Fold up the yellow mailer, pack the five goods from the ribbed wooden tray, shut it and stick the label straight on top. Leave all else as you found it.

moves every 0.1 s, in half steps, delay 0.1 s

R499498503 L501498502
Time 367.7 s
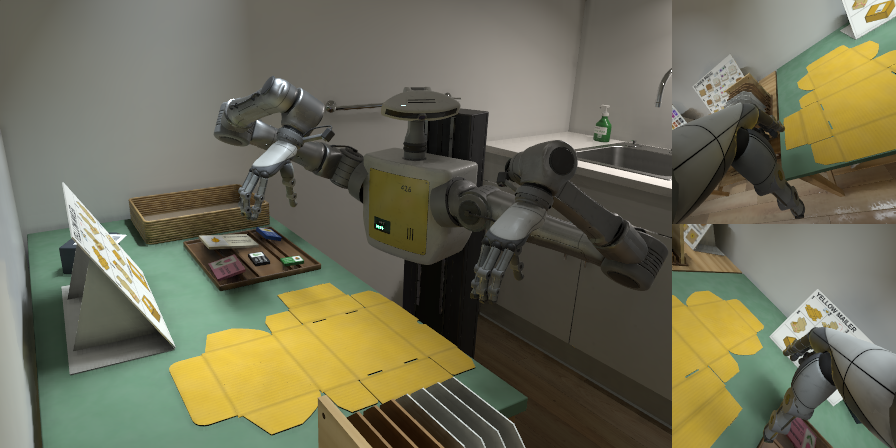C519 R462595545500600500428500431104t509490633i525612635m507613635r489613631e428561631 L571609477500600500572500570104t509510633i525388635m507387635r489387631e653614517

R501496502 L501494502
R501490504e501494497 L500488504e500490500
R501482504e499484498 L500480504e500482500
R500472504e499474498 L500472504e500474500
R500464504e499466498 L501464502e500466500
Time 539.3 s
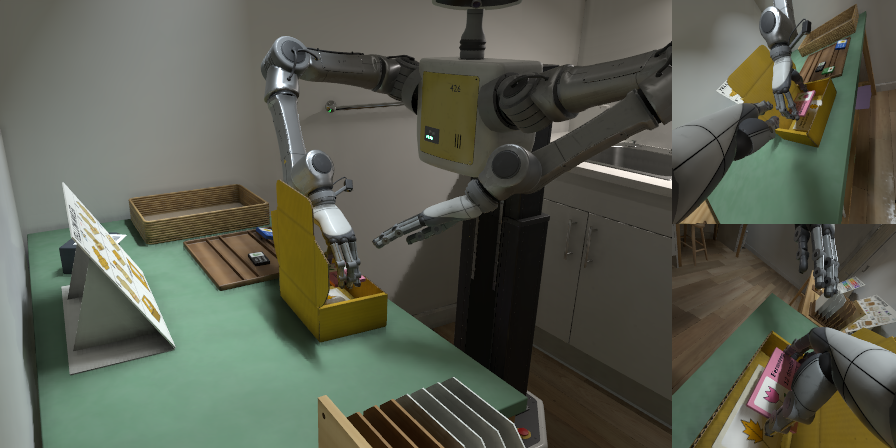C519 R500626528500600501543501410100t509495634i525612635m507611635r488610631e465520613 L545606496490599501596510473040t530396601i529345605m505334610r481344605e647512480

Rt498521502
Rt498521502
Rt498521502
R501502502t498521502
R500526504t498521502
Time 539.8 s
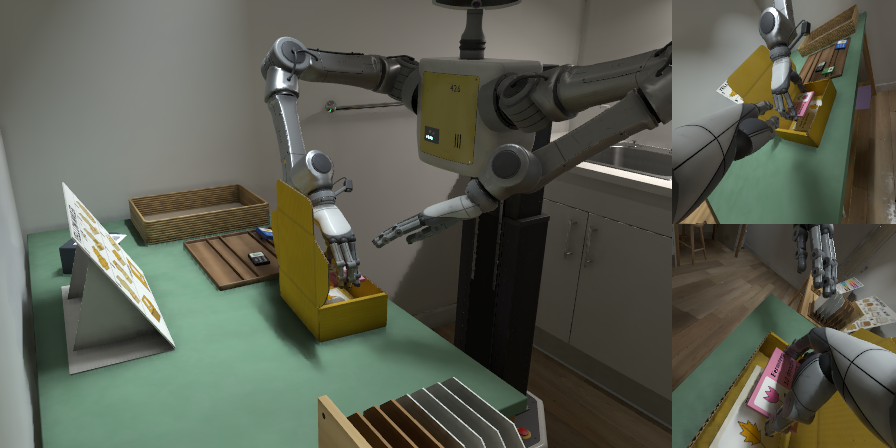C519 R499626528500600500543500410100t509495634i525612635m507611635r488610631e465520613 L545606496490599501596510473040t530396601i529345605m505334610r481344605e647512480

R499554507t498521502r500493501
R496568506t498521502
R497566503t497521502
R501552504t497521502i499489503
R503536503t497521502
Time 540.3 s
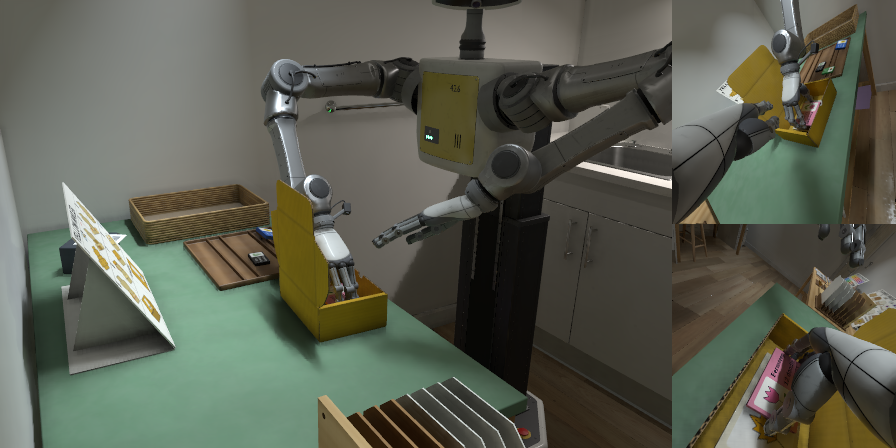C519 R499641528501600500543500410101t509494634i525611635m507611635r488610631e464533613 L545606496490599501596510473040t530396601i529345605m505334610r481344605e647512479

R501518504t497521502
R501504502t498522502m500497501
Rt498522502
Rt498522502
Rt498518502i499492502m500498500r500495501
Rt499507501i500497501m500499500r500498500
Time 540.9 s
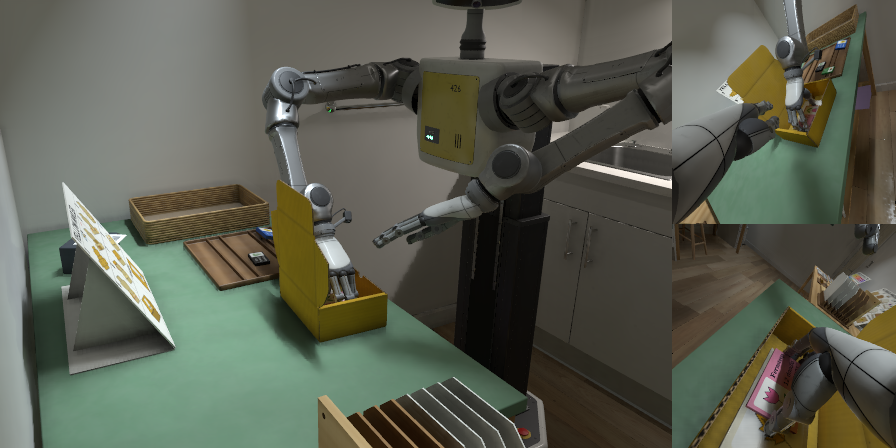C519 R499645528500600500543500410101t509494634i525611635m507611635r488610631e465538613 L545606497490599501596510473040t530396601i529345605m505334610r481344605e647512479

Rt500499500i500501500m500501500r500501500
hold
Ri500501499m500501500r500501500
Rt500500501i500502499m500501500r500501500
Rt500499500i500504498m500503499r500503500
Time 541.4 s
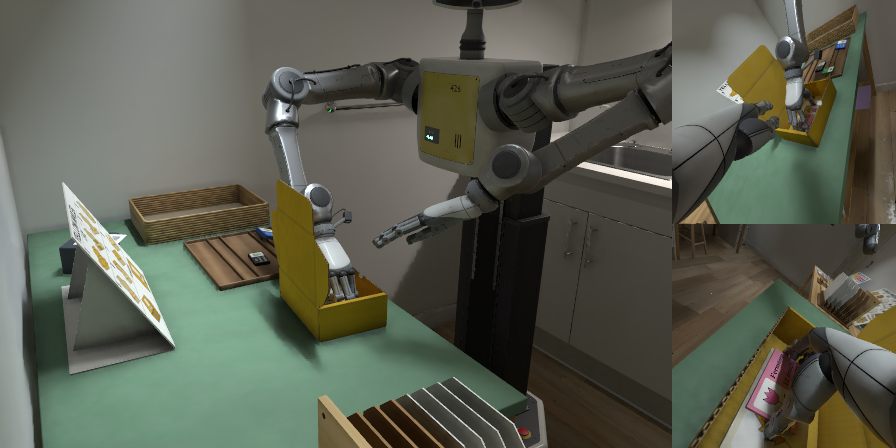C519 R499645528500600500543500410104t509491633i525612635m507612635r488611631e465538613 L545606496490599501596510473040t530396601i529345605m505334610r481344605e647512479

Rt500497499i500510495m500506498r500504499
Ri500511494m500504499
Ri500508496r500502500
Rt500498499i500501499m500499500
Ri500498500m500499500
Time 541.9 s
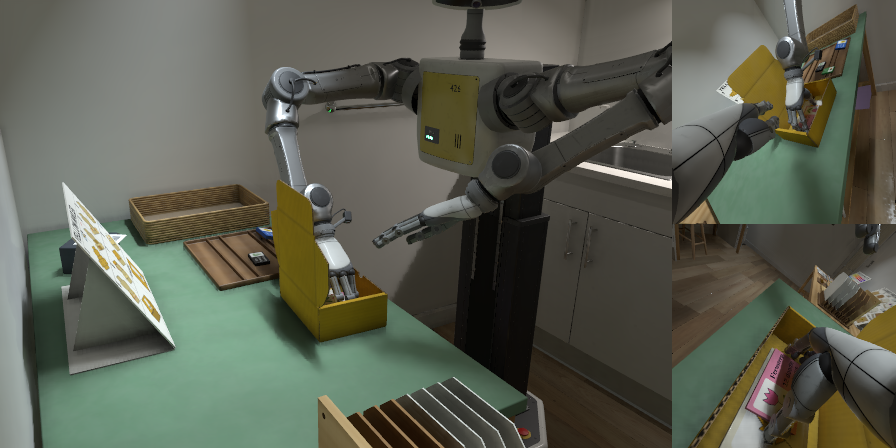C519 R499645528500600500543500410104t509488632i525617633m507617634r488615630e465538612 L545606496490599501596510473040t530396601i529345605m505334610r481344605e647512480

Ri501498500
Rt500500501i501501499
R500496504i501505498
R500476504
R501448502t500501500i500504497
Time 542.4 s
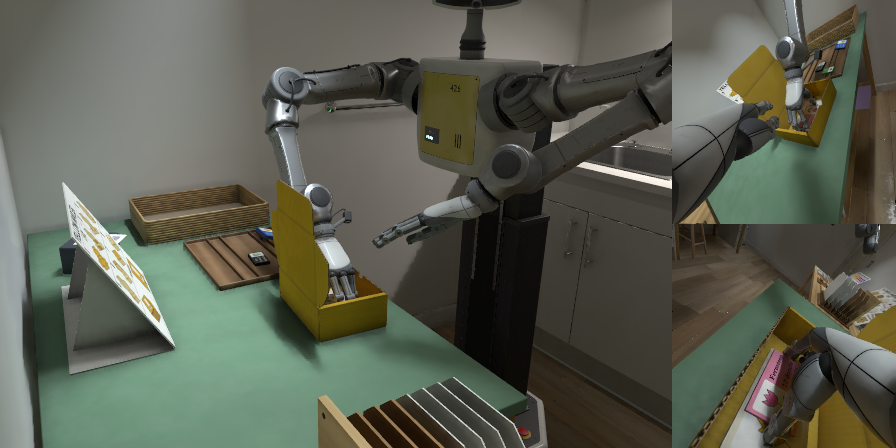C519 R499645528500600500543500410104t508487632i525611635m507616634r488616630e464538613 L545606496490599501596510473040t530396601i529345605m505334610r481344605e647512480

R501422502t500499499i500503498r500501499
R501408508t500499499
R499426541m499500500
R495458578
R487482600500500500500
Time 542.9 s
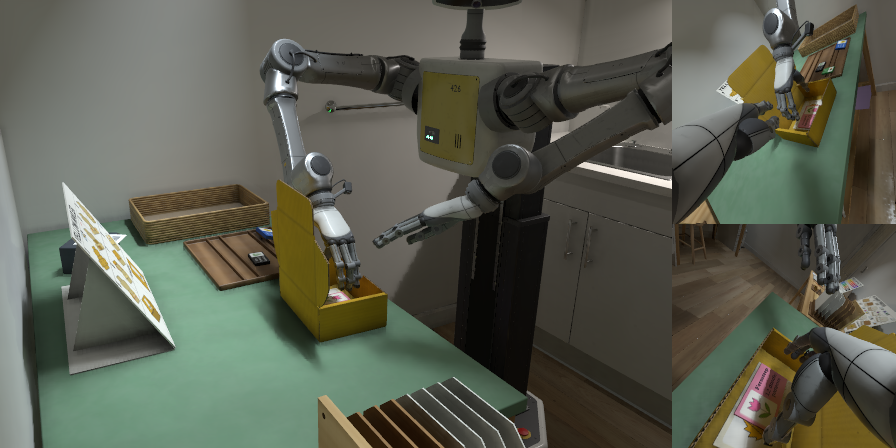C519 R499626532500600500543500410104t508487631i525615633m507616634r488617630e463520617 L545606496490599501596510473040t530396601i529345605m505334610r481344605e647512480

R478494606501500502500
R469498605500498504500
R464498603498498505500
R460500603498498505500
R460500603499498507500
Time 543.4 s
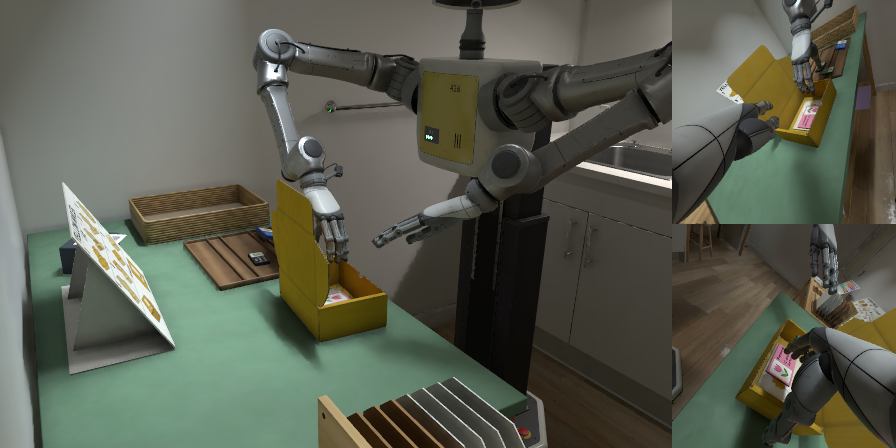C519 R492623559496600497543499410104t508487631i525615633m506616634r488617630e455515641 L545606496490599501596510473040t530396601i529345605m505334610r481344605e647512480

R460500603500498506500
R459500601500498504500
R457500602498498505500
R455502602499498507500
R454502600499498507500
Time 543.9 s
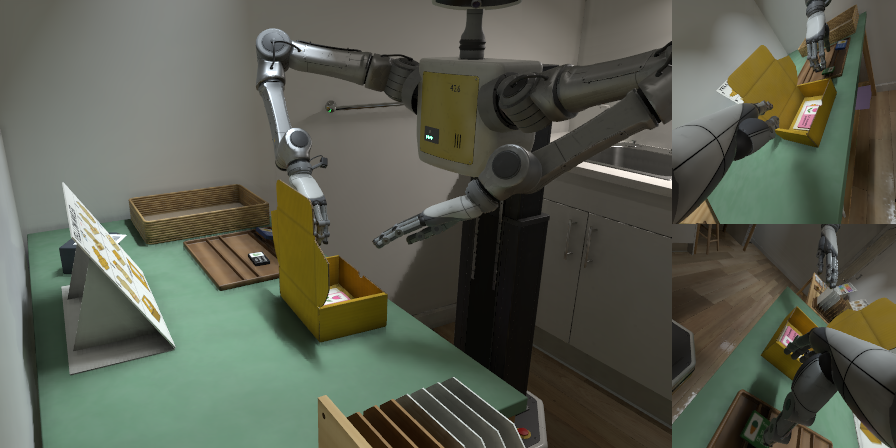C519 R480623585491599494545499411104t508487631i525615633m506616634r488617630e453515671 L545606496490599501596510473040t530396601i529345605m505334610r481344605e647512480

R454502599499498507500
R451502597499498507500e532516610
R448504596498498505500e538522610
R446506597498498505500e543520601
R448504595499498507500e546516592
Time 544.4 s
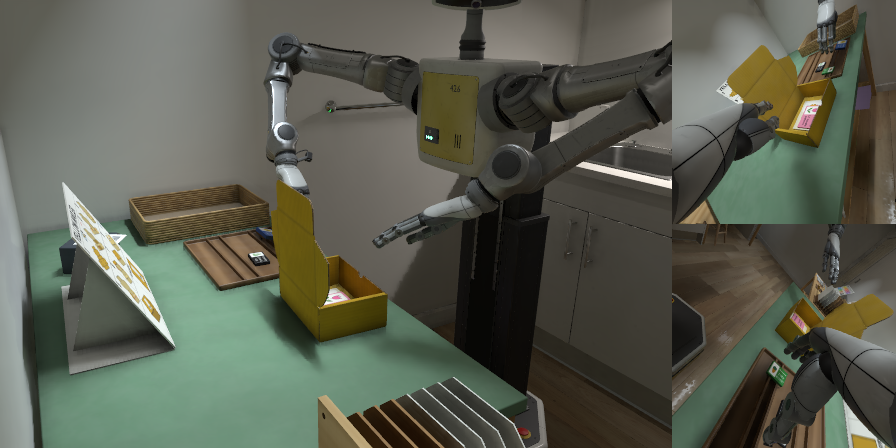C519 R466623611484598491547499412104t508487631i525615633m506616634r488617630e460518703 L545606497490599501596510473040t530396601i529345605m505334610r481344605e647512480

R448504595499500507500e549512584
R448502595499500507500
R449502594499498507500
R452502590498498505500
R469502558499500503500
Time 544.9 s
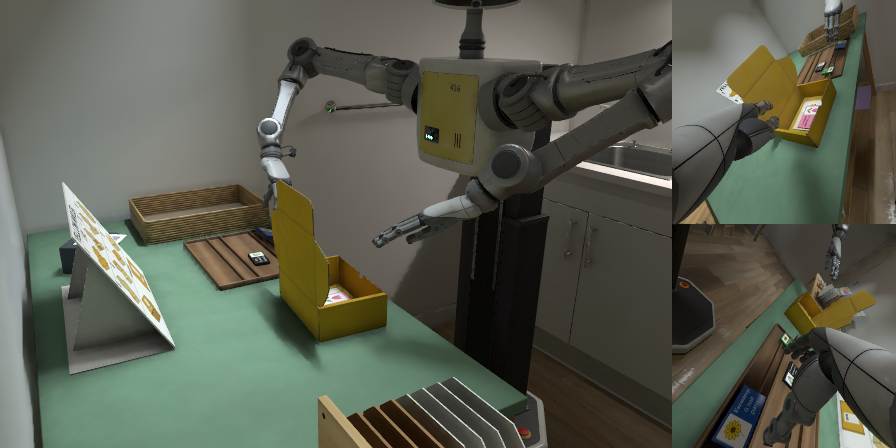C519 R451624637478597488548500412104t508487631i525615633m506616634r488617630e474521725 L545606497490599501596510473040t530396601i529345605m505334610r481344605e647512479

hold
R500500500
R502498499501500502500
R503498501
hold
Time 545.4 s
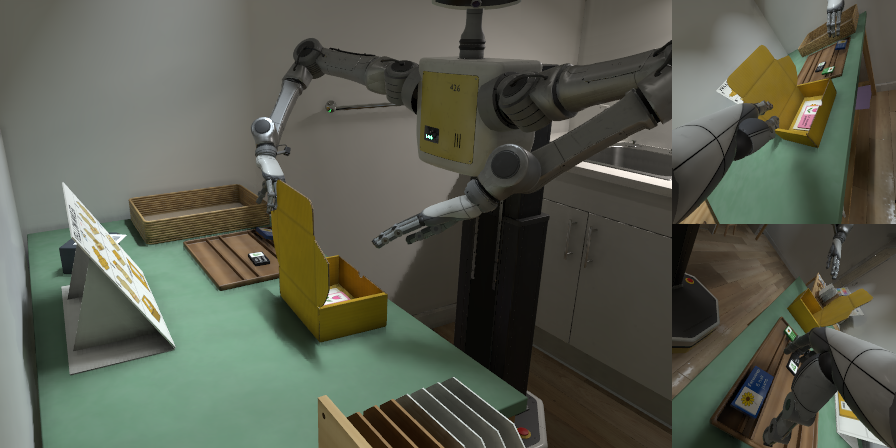C519 R446624644477596487548500412104t508487631i525615633m506616634r488617630e477522729 L545606497490599501596510473040t530396601i529345605m505334610r481344605e647512479

hold
hold
R502500499
R503500497
hold
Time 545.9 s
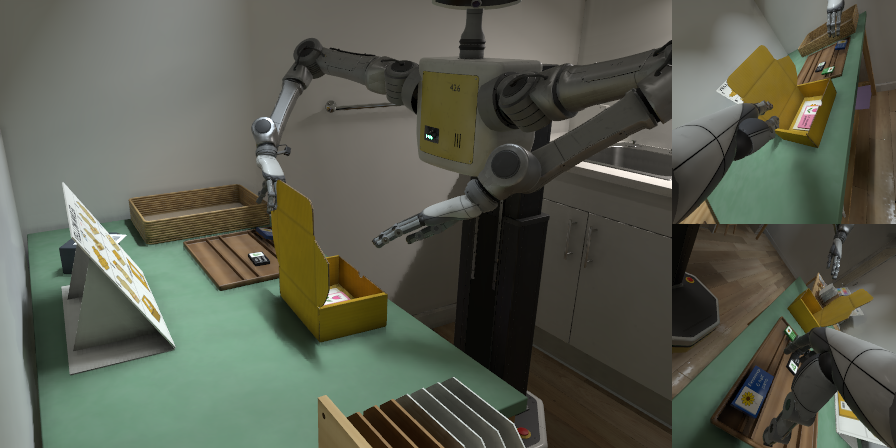C519 R446624644477596487548500412104t508487631i525615633m506616634r488617630e477522729 L545606497490599501596510473040t530396601i529345605m505334610r481344605e647512479

hold
hold
R504534500500502500500t500503502i500499501m500497502r500497502
R506570498t501505502i500497502m500495502r500495502
R504578499500502500500i500496502m500494501r500494501
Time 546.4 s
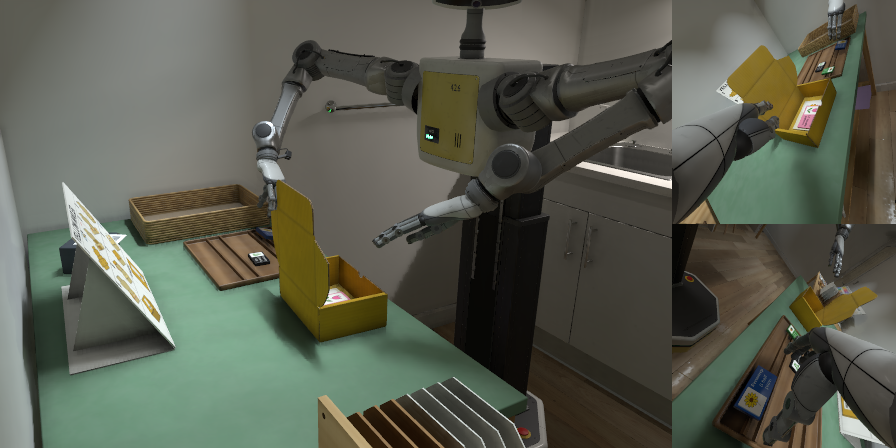C519 R447630644477596488548500412104t509488632i525615633m506614635r488615631e476524728 L545606497490599501596510473040t530396601i529345605m505334610r481344605e647512479

R503566501i500496502
R504546500t500508502i499496501m500498500
R503530501t500497499i500498500
R504514500t500499500
Rm500501500
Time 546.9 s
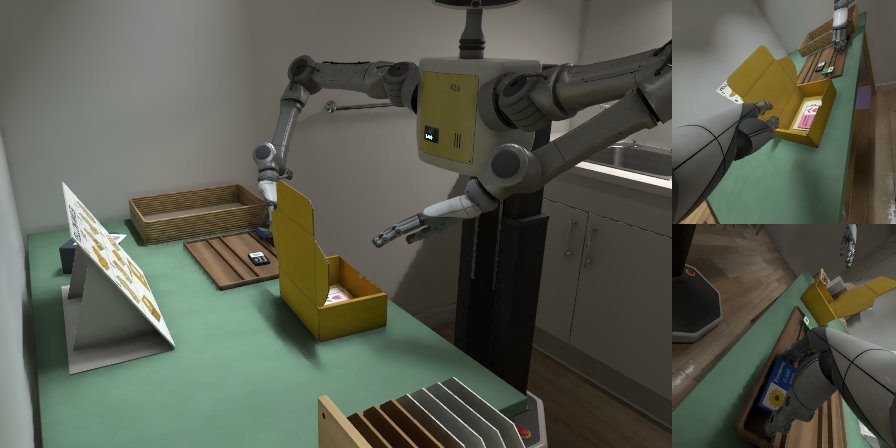C519 R447644644477597488547500412099t509493633i525605637m506609635r488610631e473535726 L545606497490599501596510473040t530396601i529345605m505334610r481344605e647512479

hold
hold
Rt500502500i500506498m500498500r500498500
Rt501505500i500502498m500495500r500494500
Ri500502499
Rt501504500m500495500r500494500
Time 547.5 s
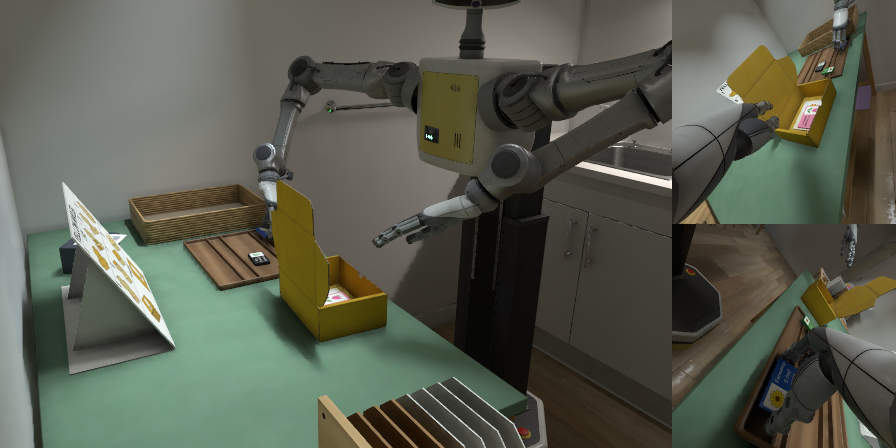C519 R447644643477596488547500412093t510496634i524604637m506607635r488606631e473535726 L545606497490599501596510473040t530396601i529345605m505334610r481344605e647512479

Rt501505500i500504498m500495500r500494500
Rt501505500m500495500r500494500
Rt501505500i501509497m500495500r500494500
Rt500499500m500495500r500499500
Rt500502500m501500500r500502500
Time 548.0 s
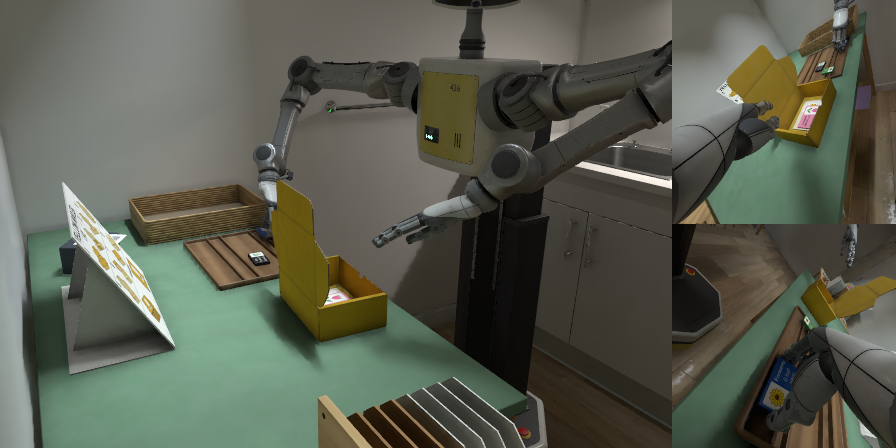C519 R447644644477596488547500412085t510501634i525605637m506600635r488599631e473535726 L545606497490599501596510473040t530396601i529345605m505334610r481344605e647512479

Rt501511501i500502500m500499500
Rt501520501i500496501m500497500
Rt501522500i499492502m500493500r500498501
Rt500518500m500490500r500494501
Rt500517499m500488499
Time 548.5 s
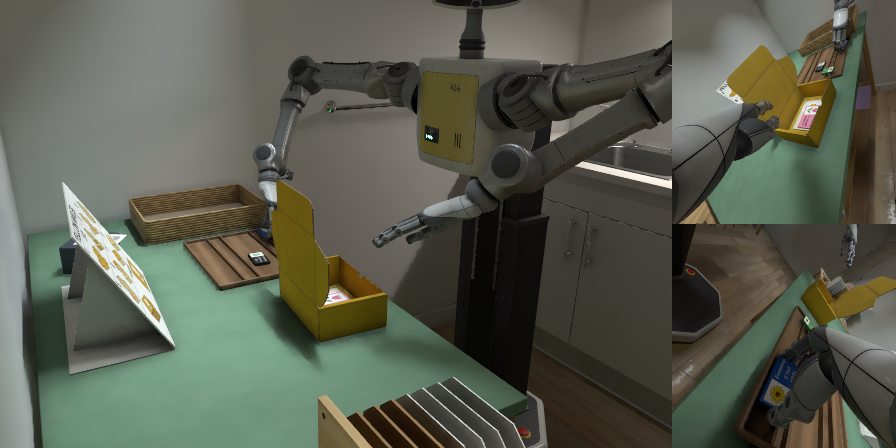C519 R447644644477596488547500412081t511506634i525604637m506602635r488603631e473535726 L545606497490599501596510473040t530396601i529345605m505334610r481344605e647512479

Rt500517499r501495500
Rt500518499
Rt500519500i500497501m500490500r501495500
Rt500519500
R501496502t500519500
R501478502t500519499
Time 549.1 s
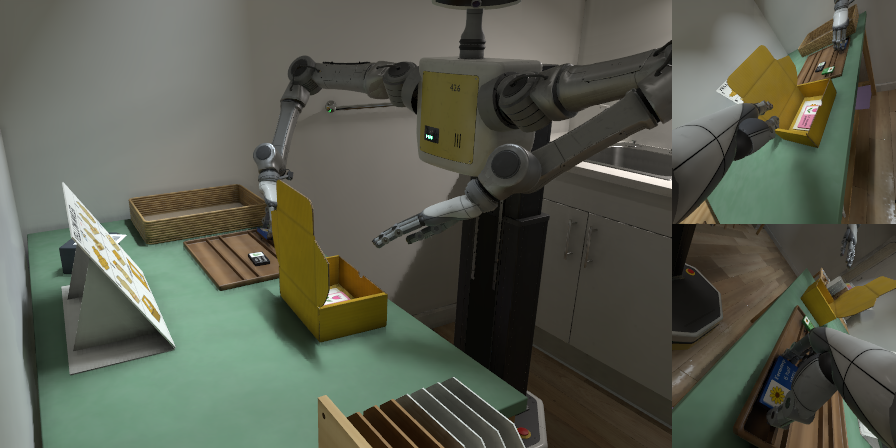C519 R448644643477596488547500412081t511505634i524603638m506601635r489601631e473535726 L545606497490599501596510473040t530396601i529345605m505334610r481344605e647512479

R502454499t499519499
R506428489t499519499
R514416477501500497500t499519499
R530436447502502495500t499519499i500498500
R543468420503502492500t499519499r500495501
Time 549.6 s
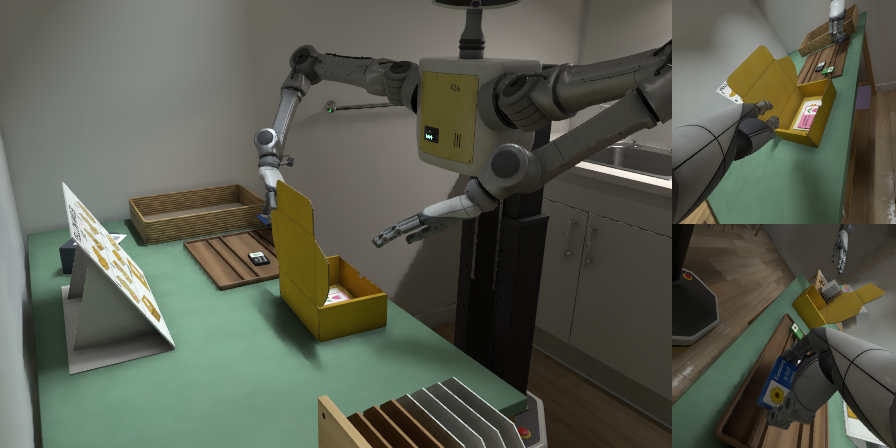C519 R449630641477597488547500412081t511505634i525603638m506601635r489601631e474525727 L545606497490599501596510473040t530396601i529345605m505334610r481344605e647512479

R551486406504502490500t499519499
R552492404504502490500t499520499
R552492405503500492500t499520499i500499500r500496500
R553492407503500492500t499520499r500497500
R553492407504502490500t499520499
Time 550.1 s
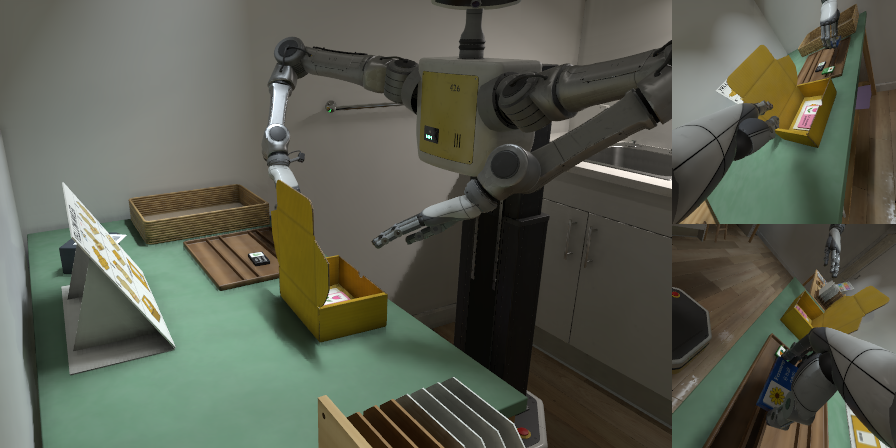C519 R462625617484599492545500411081t511504634i525602638m506600636r489601632e462520707 L544606497490599501596510473040t530396601i529345605m505334610r481344605e647512479

R552494405503502490500t499520499r500496500
R552494404503500492500t499520499
R550494404501500493500t499520499
R548496405502502495500t499520499
R548498405500502496500t499520499
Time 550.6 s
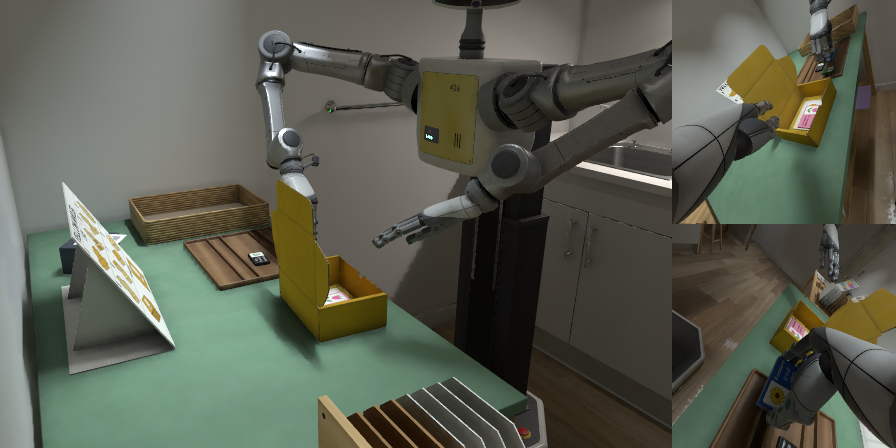C519 R476624590493600497544501410081t511504634i525602638m506600636r488601631e453516676 L545606496490599501596510473040t530396601i529345605m505334610r481344605e647512479

R546498406500500496500t499520499
R543498405500500496500t499520499i501500500
R545498404t499520499
R545498402499500498500t499520499
R543498405499502496500t498520499i500499500
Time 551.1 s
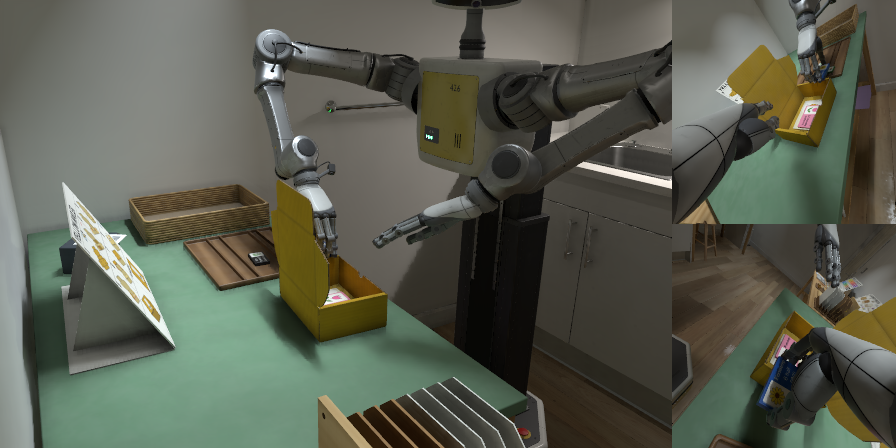C519 R489625563497600500544501410081t511504634i525602638m506601636r488601631e454515644 L545606496490599501596510473040t530396601i529345605m505334610r481344605e647512479

R542498406499502496500t498520499
R531498410t498520499
R518498415499500498500t498520499
R508496419t498520499
R501496428t498520499
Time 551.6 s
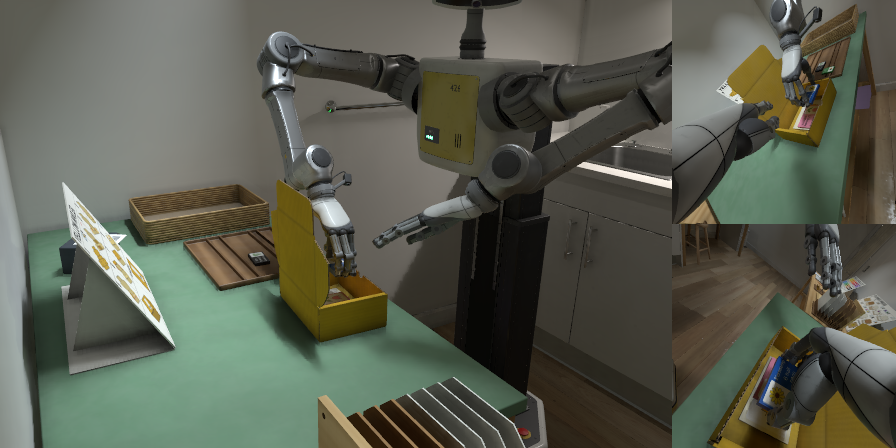C519 R499625538500600501543501410081t511504634i525602638m506601636r488601631e462517620 L545606496490599501596510473040t530396601i529345605m505334610r481344605e647512479

R499496460t498520499
Rt498520499
R499498503t498520499
R500498504t498520499
R501498502498500501500t498520499
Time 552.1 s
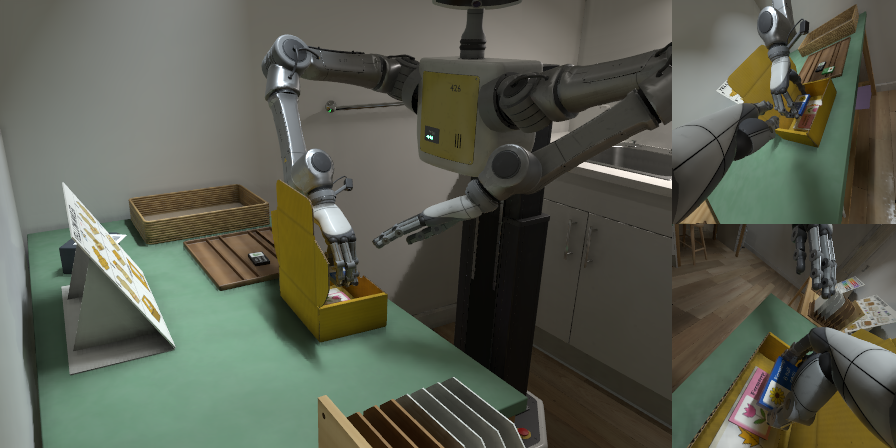C519 R499625527500600501543501410081t511504634i525602638m506601636r488601631e466519613 L545606496490599501596510473040t530396601i529345605m505334610r481344605e647512479

R501498502t498520499
R500514504t498520499
R499540507t498520499
R499560507t498520499
R499564503t498520499
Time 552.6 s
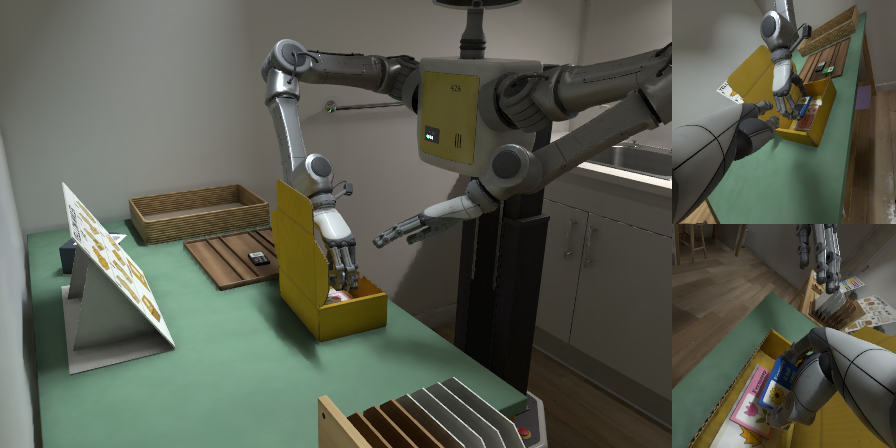C519 R499629528500600500543500410081t511504634i525602638m506601636r488601631e465523613 L545606496490599501596510473040t530396601i529345605m505334610r481344605e647512479

R501554502t498520499
R501538504t498520499
R501522504t497520499
Rt497520499
Rt497520499
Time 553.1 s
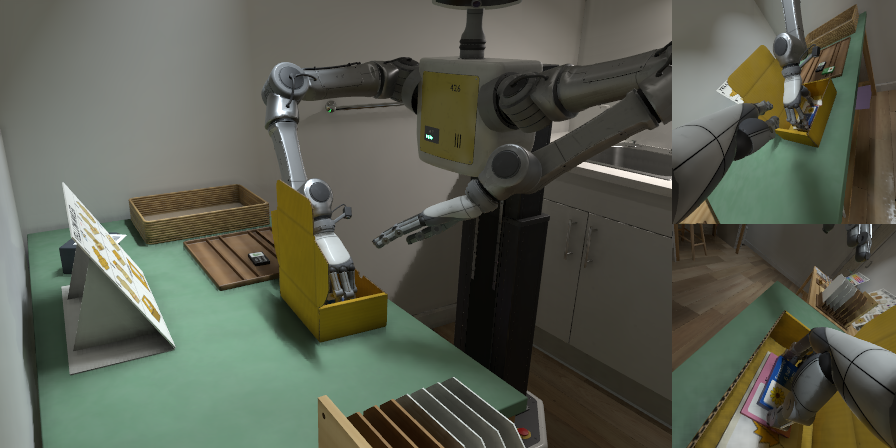C519 R499642528500600500543500410081t511504634i525602638m506600636r488601631e465535612 L545606496490599501596510473040t530396601i529345605m505334610r481344605e647512479

Rt497520499
Rt497520499
R501498502500500500500t497520499
Rt497520499
Rt497520499r501496500
Rt497520499
R501498502t497520499
Rt497520499
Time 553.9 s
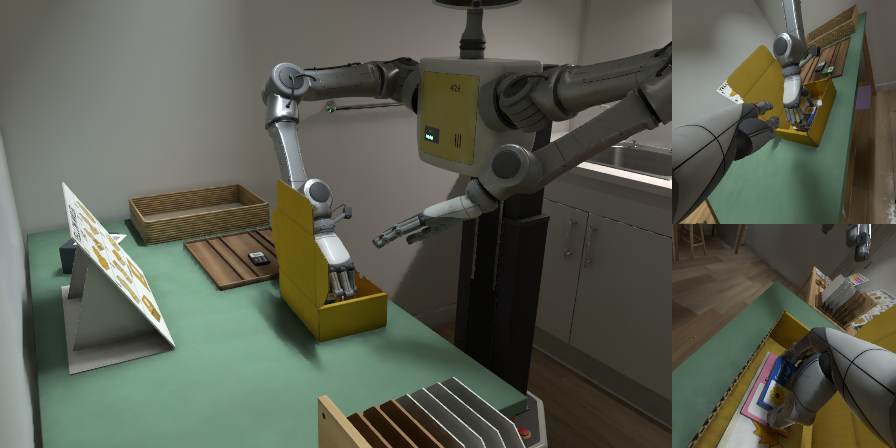C519 R499642528500600500543500410081t511504634i525602638m506600636r489601631e465535612 L545606496490599501596510473040t530396601i529345605m505334610r481344605e647512479

Rt497520499
Rt497520499
Rt497520499
Rt497520499
Rt497520499
Rt497520499
Rt498516500i501500500m500493500r500497500
Rt499506500i501500500m500497500r500499500
Rt500499500i500501500m500501500r500501500
hold
Ri500502499m500501500r500501500
Rt500499500i500502499m500501500r500501500
Rt500498500i500504498m500503500r500503500
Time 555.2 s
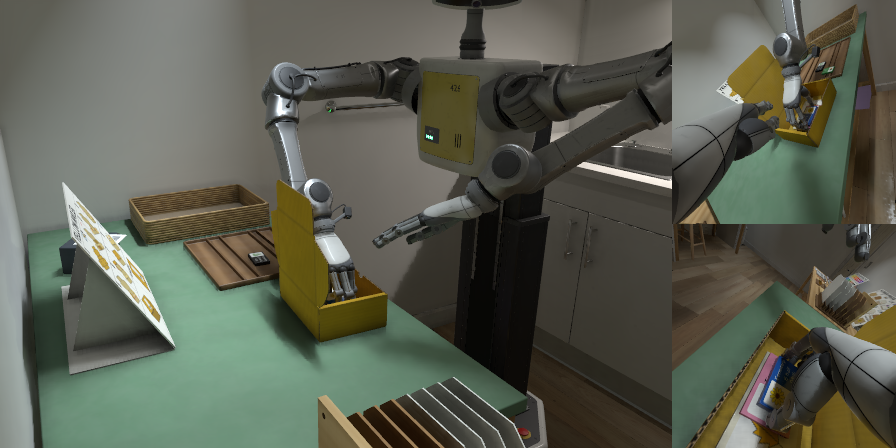C519 R499642528500600500543500410084t511502633i525603638m507602636r489602631e465535612 L545606496490599501596510473040t530396601i529345605m505334610r481344605e647512479

Ri500507498
Rt500499500i500508497
Ri500506498
Rt500497500i500506498m500501500r500502500
Rt499496500i500507498
R501496502
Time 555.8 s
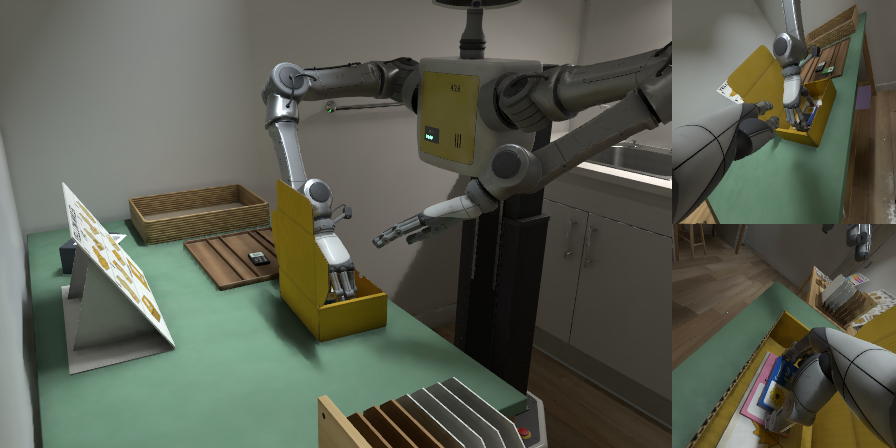C519 R499642528500600500543500410091t510498633i525606637m507605636r489606631e465535612 L545606496490599501596510473040t530396601i529345605m505334610r481344605e647512479

R501480504t500499500
R502458506
R502432506i500501500
R502416510
R499434539i500499500
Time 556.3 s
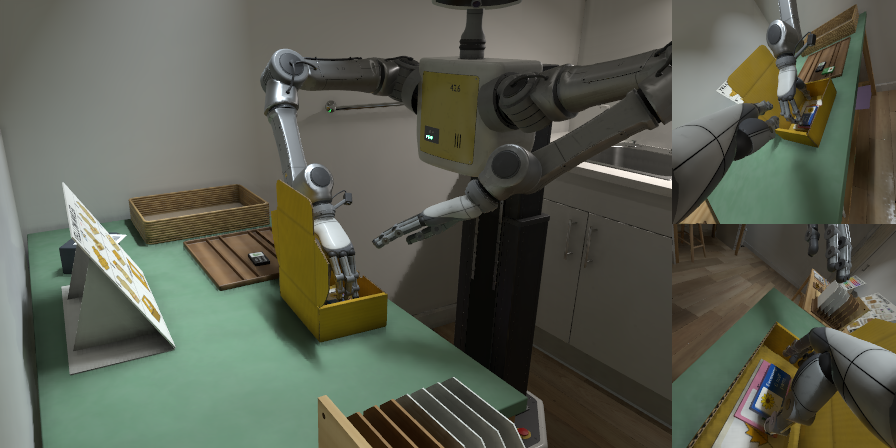C519 R499631528500600499543500410096t510496633i525611635m507605636r489606631e465527613 L545606496490599501596510473040t530396601i529345605m505334610r481344605e647512479

R494464576i500498500
R487486596502500499500i500497500
R478496601
R471502600i500498500
R465502596i500498500
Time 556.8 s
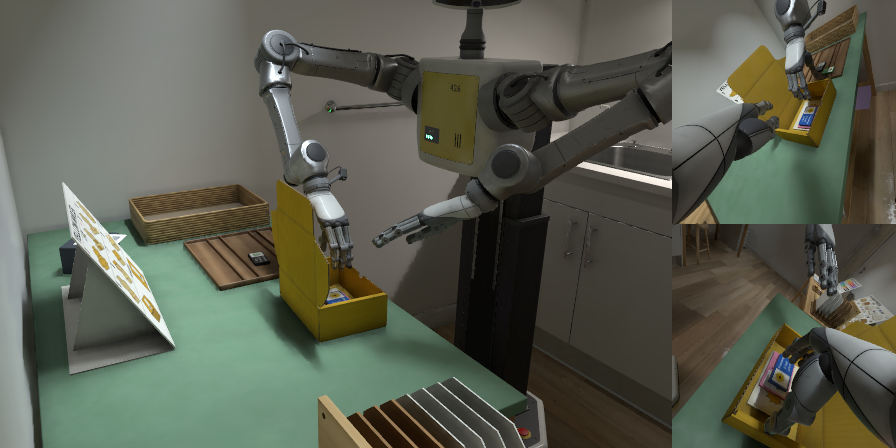C519 R495623550499600500542500409094t510496633i525607635m507605636r489606631e458516629 L545606497490599501596510473040t530396601i529345605m505334610r481344605e647512479

R459500596
R457500597
R458502594
R458502594
R457502595
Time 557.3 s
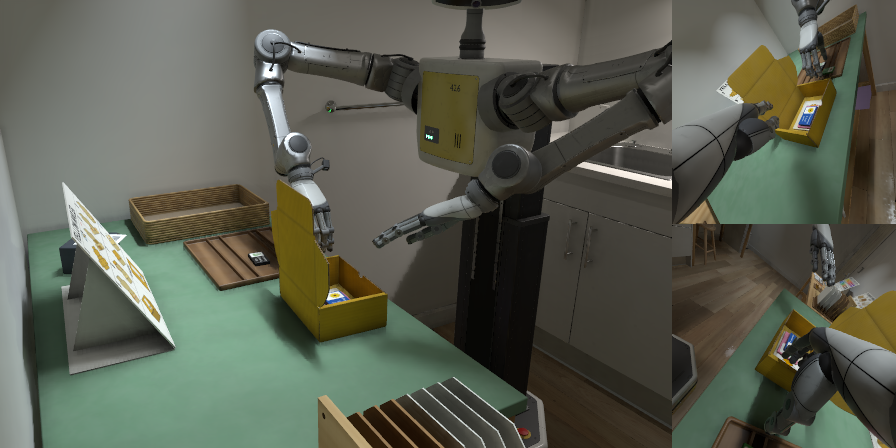C519 R484623575500600500543500410093t510496633i525606635m507605636r489606631e452515656 L545606497490599501596510473040t530396601i529345605m505334610r481344605e647512479

R451502593
R438504581
R426506569e508514572
R414506548
R405508532502502499500
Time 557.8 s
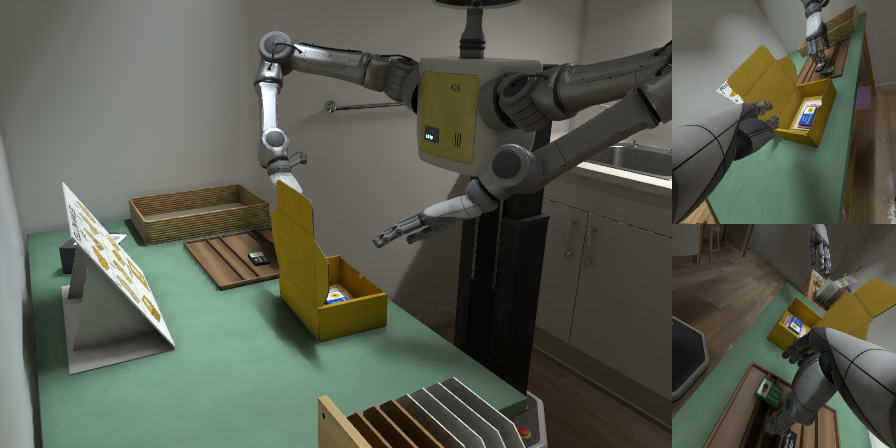C519 R467624596500600500543500410093t510496633i525606635m507605636r489606631e453517681 L545606497490599501596510473040t530396601i529345605m505334610r481344605e647512479

R403508522
R405506517
R440504511
R480500504
hold
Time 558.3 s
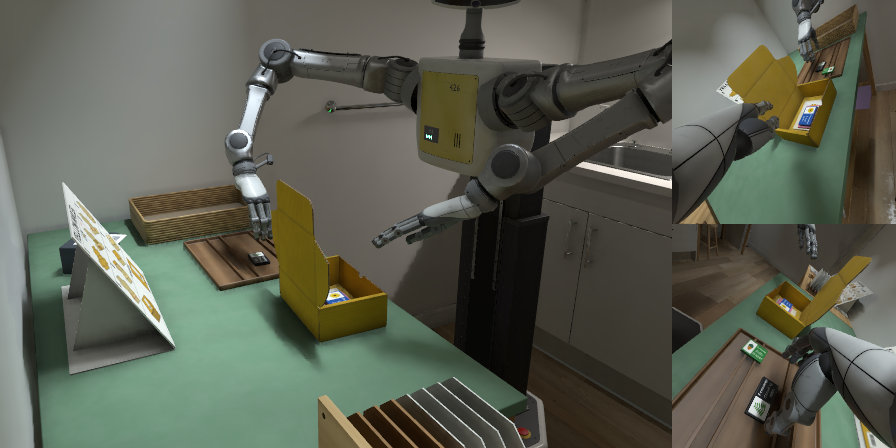C519 R445626600501600500542500409093t510496633i525606635m507605636r489606631e453522685 L545606497490599501596510473040t530396601i529345605m505334610r481344605e647512479

hold
R502534506500502500500
R503570507500504500500
R502578506
R501564504
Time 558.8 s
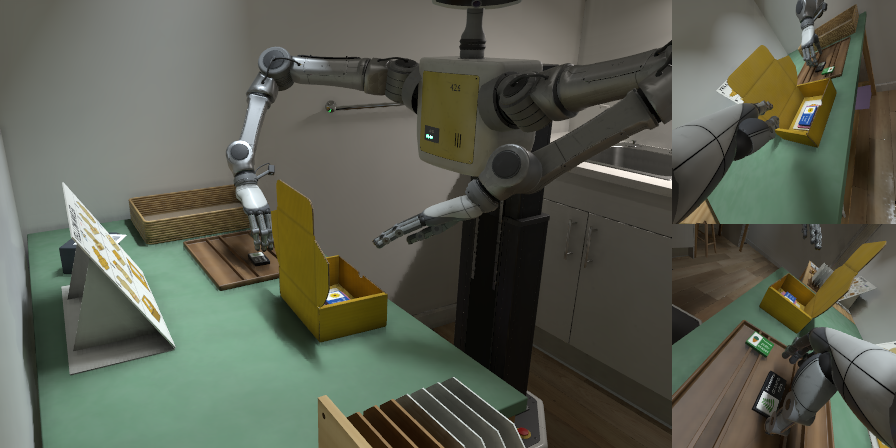C519 R446636600501600501541500409093t510496633i525606635m507605636r489606631e453528684 L545606497490599501596510473040t530396601i529345605m505334610r481344605e647512479

R501548504
R503530501
R503514501
hold
hold
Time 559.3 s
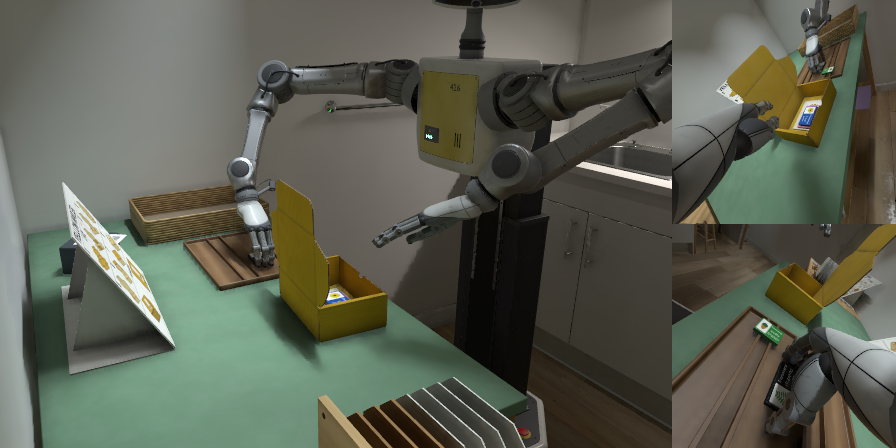C519 R446645601500600500541500409093t510496633i525606635m507605635r489606631e452537683 L545606497490599501596510473040t530396601i529345605m505334610r481344605e647512479

Rt500503500i500498500m500498500r500498500
Rt501506500i500495500m500495500r500495500
Rt501506500r500495500
Rt501506500i500496500m500495500r500495500
Rt501506500i500495500m500495500r500495500
Rt501506500i500495500m500495500r500495500
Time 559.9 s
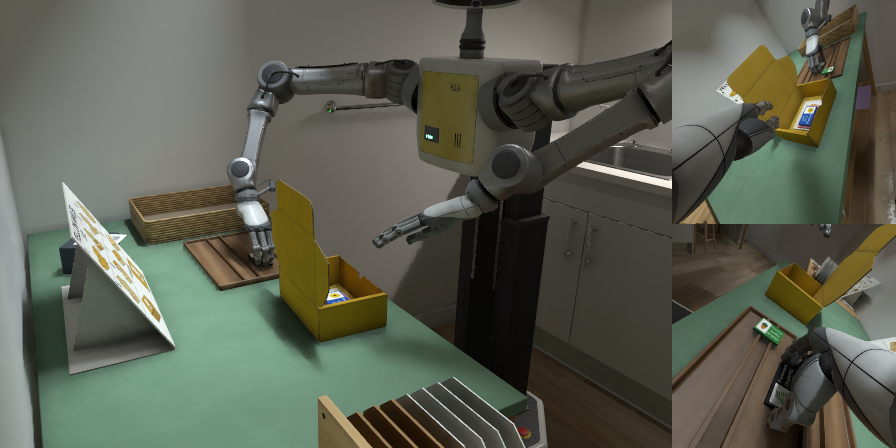C519 R446645600500600500540500409080t511504633i525599635m507602635r489600631e452537683 L545606497490599501596510473040t530396601i529345605m505334610r481344605e647512479

Rt501506500i500495500m500495500r500495500
Rt500501500i501500500m500495500r500495500
Rm500495500r500499500
Rm500495500
Ri499500500m500495501
Rt500506500i499498500m500499500r500499500
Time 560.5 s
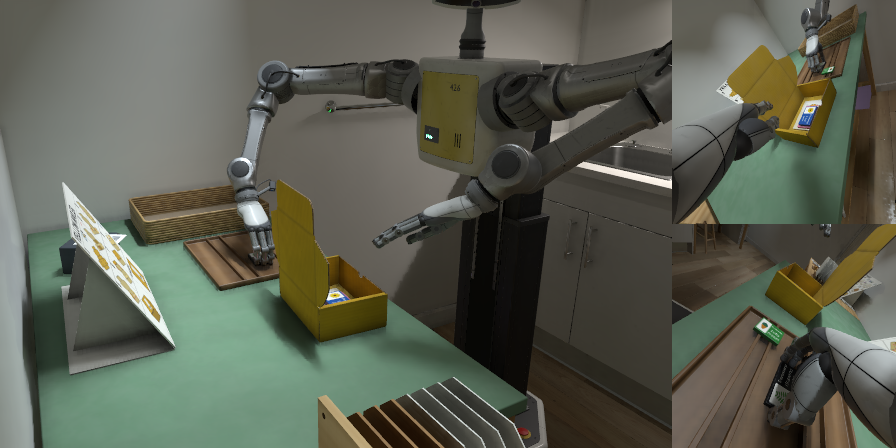C519 R446645600500600500540500409073t511507633i525597635m507595635r489595631e452537683 L545606497490599501596510473040t530396601i529345605m505334610r481344605e647512479

Rt501514500i499493500m500497500r500498500
Rt501522499i500489500m500495500r500497500
Rt501522499i500489500m500493500r500496500
Rt501522498i499488500m500492500
Rt501521498
Rt501521498
Rt501521498
Rt501521498
R501498504t501521498
R501480502t501521498
R503456501t501521498
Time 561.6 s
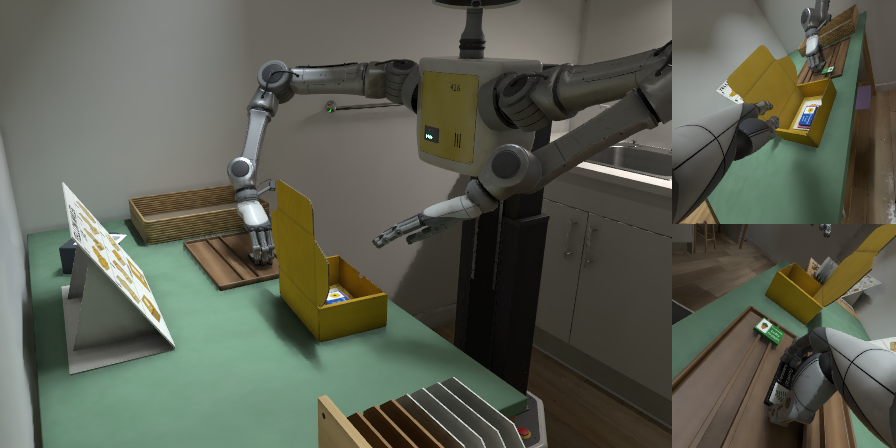C519 R446645601500600500540500409069t512510634i525595635m507595635r489594631e452537683 L545606497490599501596510473040t530396601i529345605m505334610r481344605e647512479

R508428499t500521498r500496500
R522416495t500521498
R553432487t500521498i500488500
R582458478t500521498
R596478472500498500500t500521498m499492499
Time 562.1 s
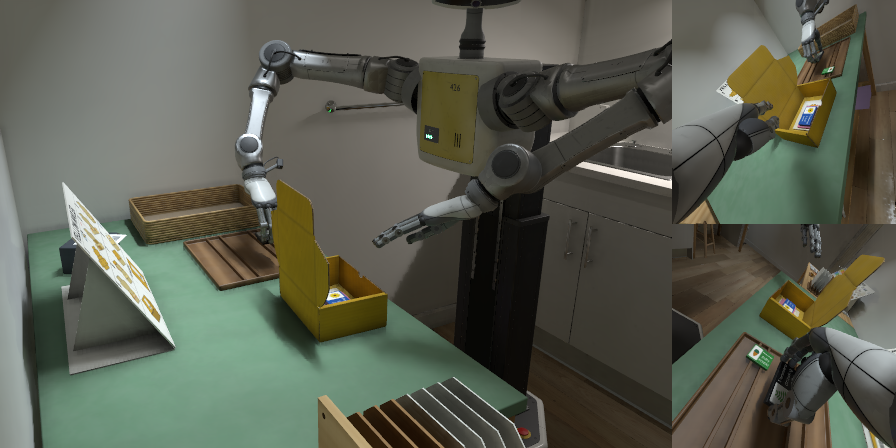C519 R454628599500600500540500408069t512510634i525595635m507595636r489592631e453523685 L545606497490599501596510473040t530396601i529345605m505334610r481344605e647512479

R599486468t500521498
R592490456t500521498
R582492441499498498500t500521498
R566494424t500521498
R554498414t500521498
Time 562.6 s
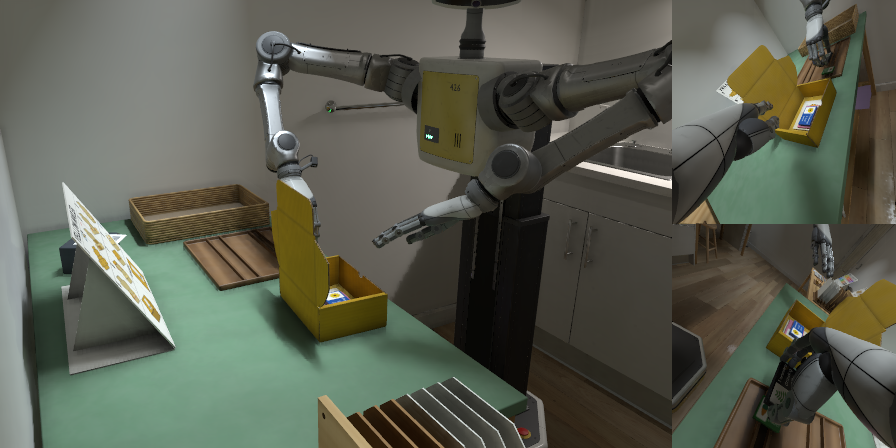C519 R478625586500600500541500409069t512510634i525595635m507595636r489592631e452517672 L545606497490599501596510473040t530396601i529345605m505334610r481344605e647512479

R547498408t500521498
R544498407t500521498
R544496407t500521498i499488500m500492499
R545498408t500521498
R542498407t500521498
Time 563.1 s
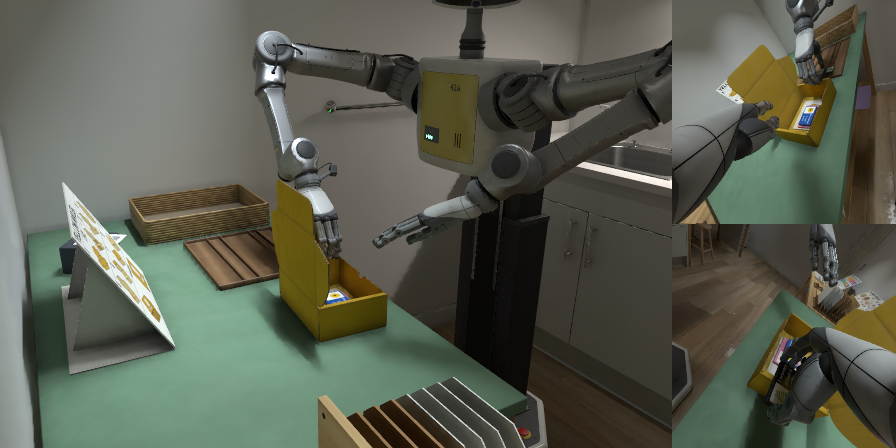C519 R491625560500600501542501409069t512510634i525595635m507595636r489592631e454516644 L545606496490599501596510473040t530396601i529345605m505334610r481344605e647512479

R539498409t500521498
R529498413498498501500t500521498
R516496418t500521498
R505496422t500521498
R501498433t500521498
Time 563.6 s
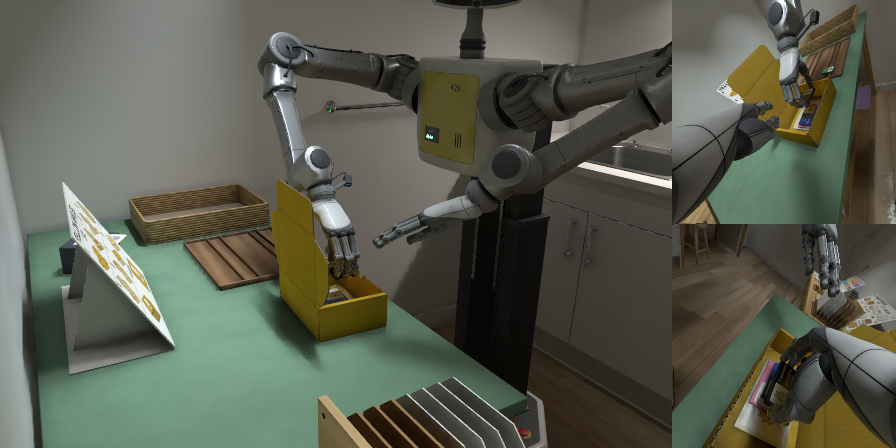C519 R499625535500600501543501410069t512510634i525595635m507595636r489592631e462517620 L545606496490599501596510473040t530396601i529345605m505334610r481344605e647512479

R499498461t500521498
Rt500521498
R499496503t499521498
Rt499521498
Rt499521498
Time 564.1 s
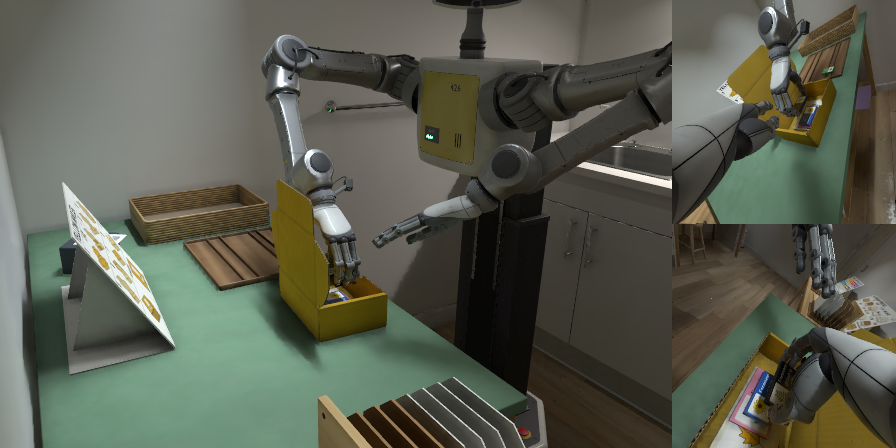C519 R499625528500600500543500410069t512510634i525595635m507595636r489592631e466519613 L545606497490599501596510473040t530396601i529345605m505334610r481344605e647512479

Rt499522498
Rt499522498
R500498504t499521498
Rt499521498
Rt499522498
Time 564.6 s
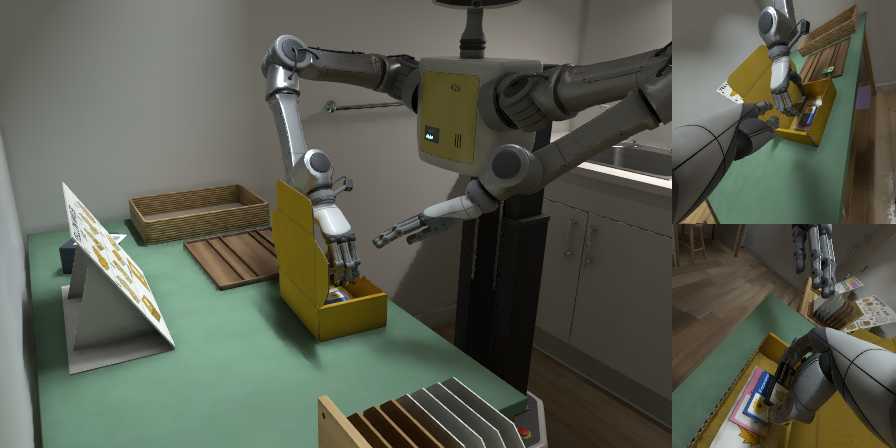C519 R499625528500600500543500409069t512510634i525595635m507595636r489592631e466519613 L545606496490599501596510473040t530396601i529345605m505334610r481344605e647512479

Rt499522498
R501500502t499522498
R501512502t499522498
R500536504t499522498
R500550504t499521498
R500552504t499521498
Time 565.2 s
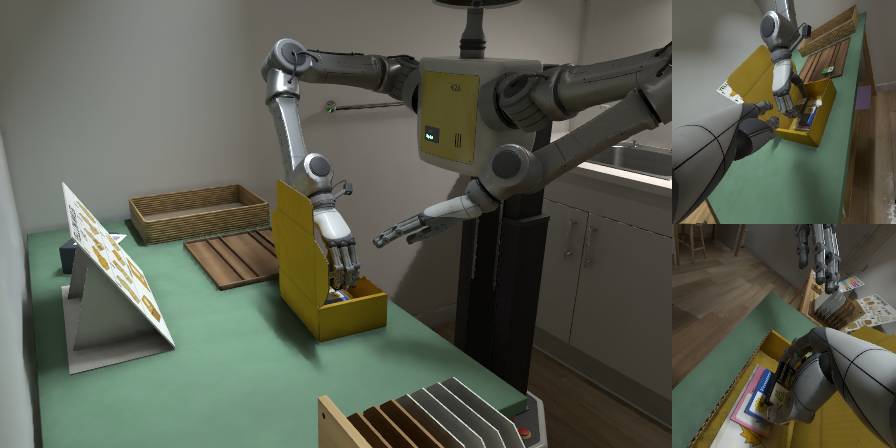C519 R499629528500600500542500409069t512510634i525595635m507595636r489592631e465523613 L545606496490599501596510473040t530396601i529345605m505334610r481344605e647512479

R501544502t499522498
R503532503t499522498
R501518504t499521498
Rt499522498i499488500r500497501
Rt499522498m500493499
